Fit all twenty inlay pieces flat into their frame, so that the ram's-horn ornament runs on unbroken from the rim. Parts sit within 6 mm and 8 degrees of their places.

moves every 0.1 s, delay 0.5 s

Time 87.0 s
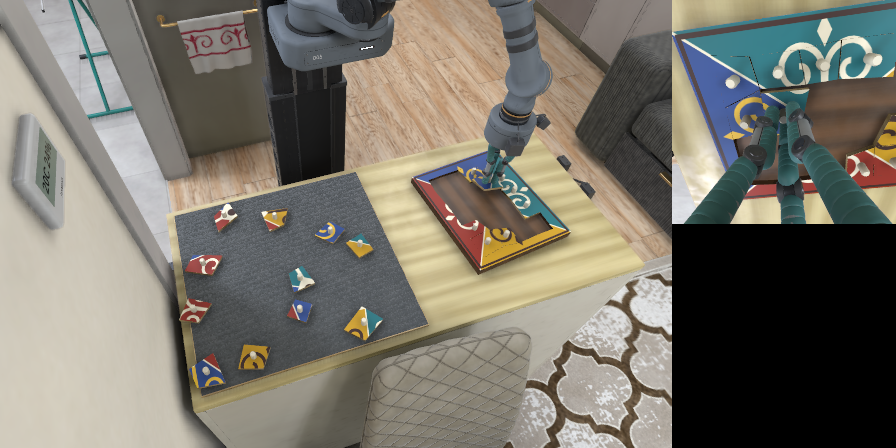C554 R595718446500600500586500449010e567597468

R500503500
hold
hold
R500501500500500500510
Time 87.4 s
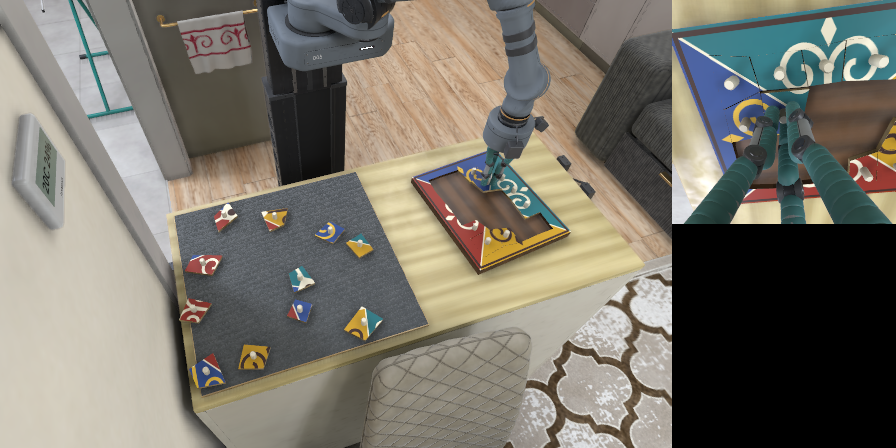C554 R595720446500600500587500450010e568599467

R500500500500500500508
hold
R500500500
R500499500500500500506
R500497500
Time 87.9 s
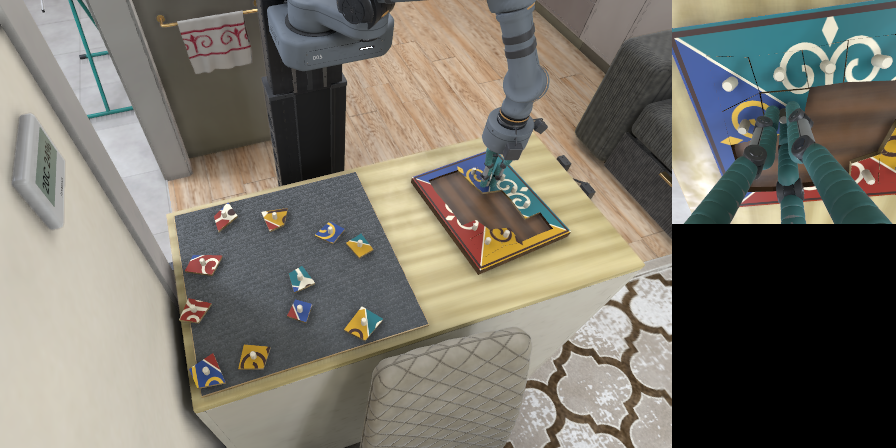C554 R595721446500600500587500450010e568599467

R500492500500500500512
R498487499
R492483496500498500515
R482482490500496500500
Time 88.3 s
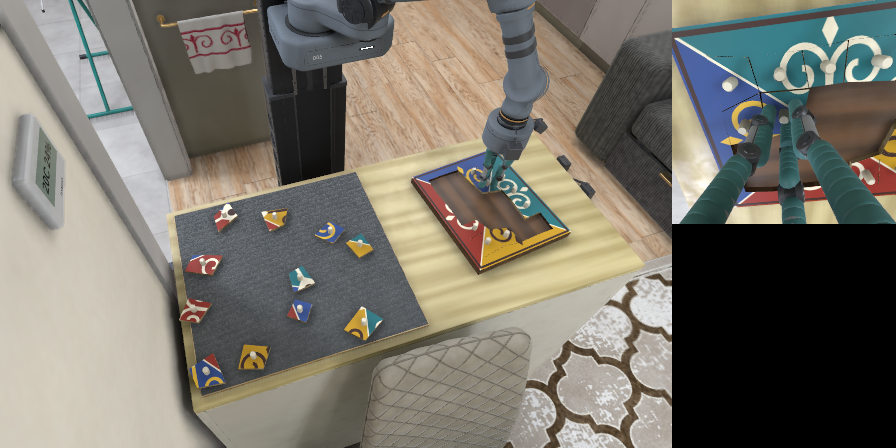C554 R595721446500600500587500450019e568599467

R469483482500494500500
R456487474501491501500
R447493468501489501500
R441497465500488500500
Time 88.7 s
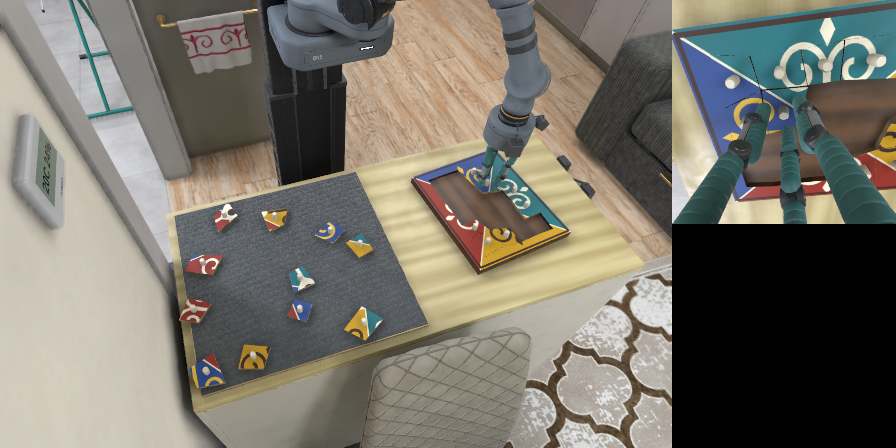C554 R595717446500600499587500450032e565595468

R440500466500488500500
R439500466500488501500
R440500465500488501500
R439500464500488501500
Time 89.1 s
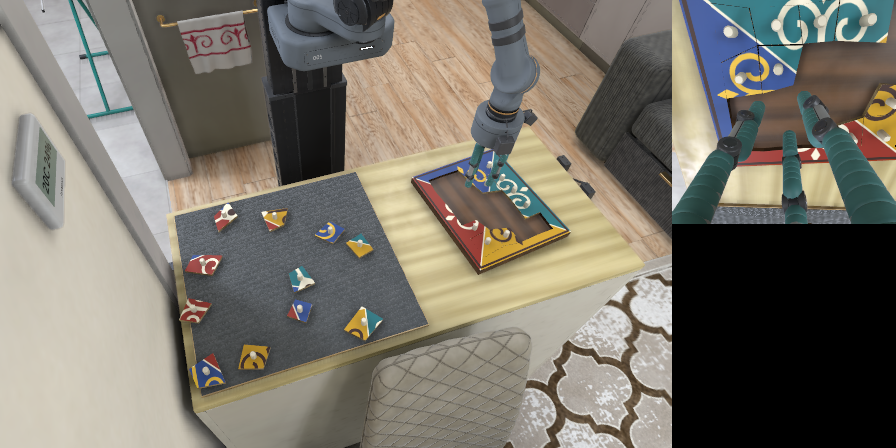C554 R580710437500600500592500460044e553588460

R440500465500488500500
R439500465500487500500
R439500465500487501500
R440500465500487501500
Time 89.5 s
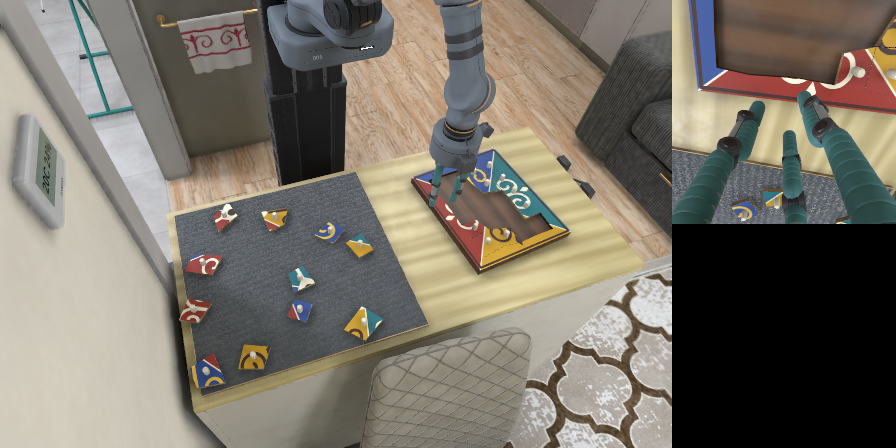C554 R554710422500600500597500477044e534587448

R439502465500488500500
R439503464499488500500
R439505465499488500500
R442507466499487501500
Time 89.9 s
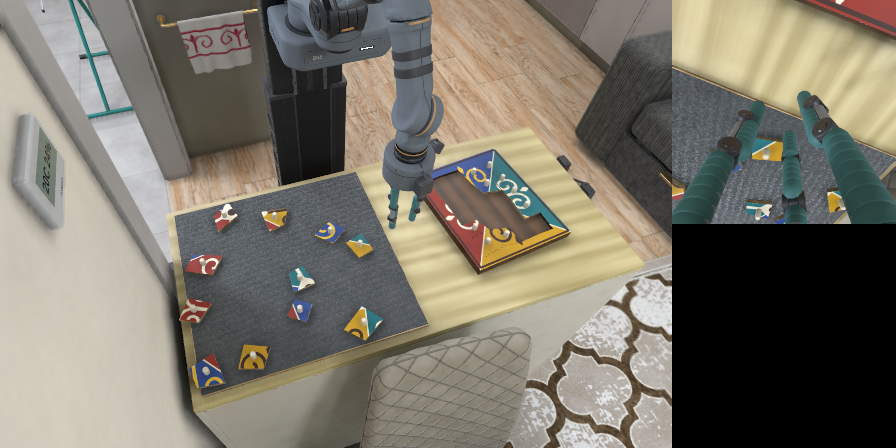C554 R528710407500600500600500496044e515588438

R447508469500489501500
R457508474500491500500
R470506482499494500500
R484503490499496501500
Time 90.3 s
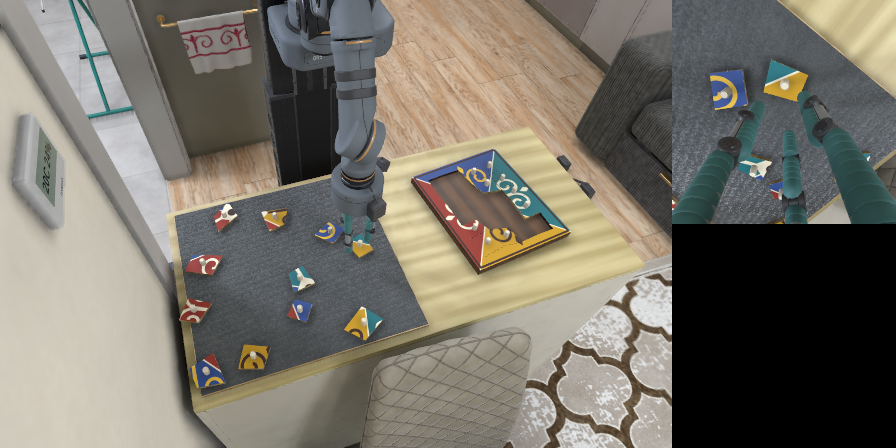C554 R502711392500600500599500514044e496594429

R495501496499498501500
R500501499
hold
hold
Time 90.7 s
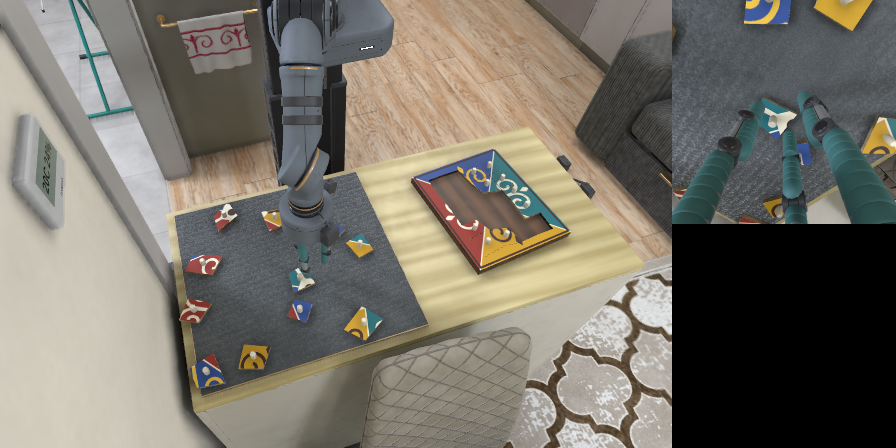C554 R481714379500600501596499529044e482603424

R500503500499500500492
R500508500500500500482
R500513500
R500514500500500500479
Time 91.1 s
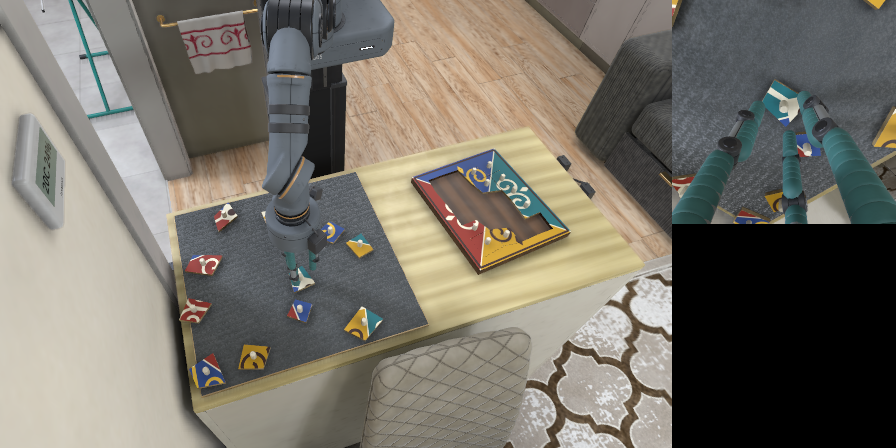C554 R478715378500600500595500531044e482604423

R500512500
R500507500
R500504500
hold
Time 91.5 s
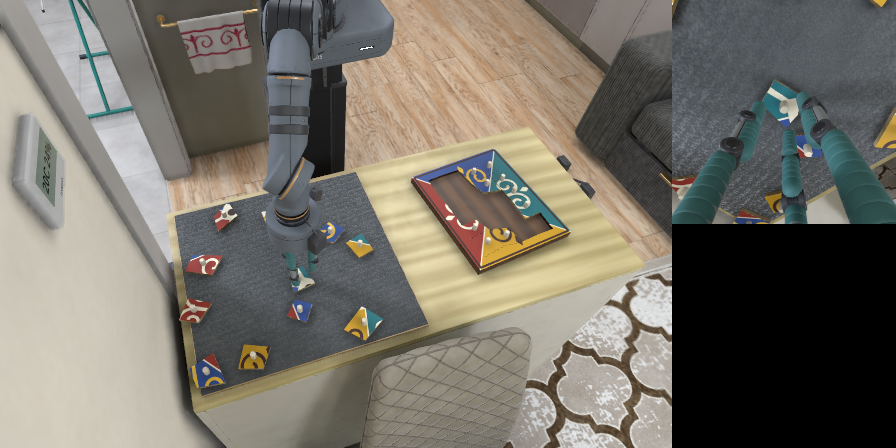C554 R478717378500600500595500531034e482606423

hold
R500499500500500500483
hold
hold
